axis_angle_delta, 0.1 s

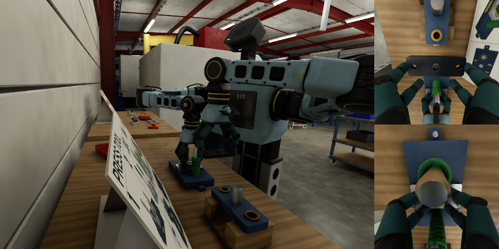R 296 -44 936, 0 0 -100, -95 32 0, 28, tips 18 -22 131, 19 22 131, -19 22 131, -19 -21 131. L 351 122 1043, 0 0 -100, 95 -32 0, 92, tips 19 53 131, 19 -55 131, -19 -33 132, -19 33 132. Base. Camera 758 480 1220, -63 -75 -19, -77 63 5

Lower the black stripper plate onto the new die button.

right position: 0.0 0.1 3.4; gripper: 2.8; thumb: 0.0 -0.2 0.0; index: 0.0 0.1 0.0; middle: 0.0 0.1 0.0; ring: 0.0 -0.1 0.0
left position: 0.0 0.0 0.1; rotation: 0.98 -0.19 0.00 0.1; gripper: 7.8; thumb: 0.0 -1.2 0.1; index: 0.0 2.0 0.1; middle: 0.0 0.0 0.0; ring: 0.0 -0.1 0.0
base: 0.0 0.0 0.0
